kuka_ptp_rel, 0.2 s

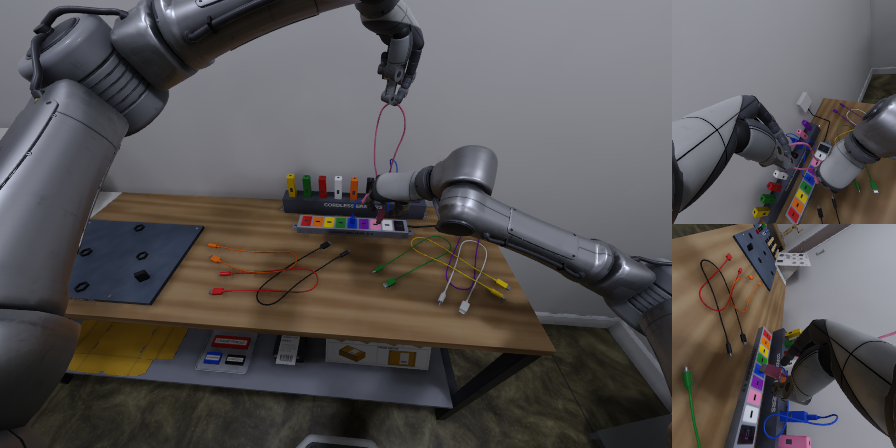R joints 52 50 -46 128 52 -62 -2, 620 -75 171, 48 3 -88, 22 96 15, 17, tips 15 27 134, 16 74 135, 7 48 80, -11 44 71. L joints 102 38 -56 100 81 -85 52, 622 -66 420, 0 0 -100, -83 56 0, 0, tips 19 -45 124, 19 -58 125, 7 -48 70, -11 -46 62. Torso joints 652. Base. Head 4 42. Camera 139 5 556, 74 6 -68, 7 -100 0

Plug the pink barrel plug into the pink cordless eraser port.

R: PTP_REL {A1 -0.28, A2 -0.06, A3 0.17, A4 -0.31, A5 0.12, A6 0.57, A7 -0.16}
R: GRIP(10.9)
R: SET_thumb({thumb_x 0.0, thumb_y 2.0, thumb_z 0.0})
R: SET_index({index_x 0.0, index_y -1.0, index_z 0.0})
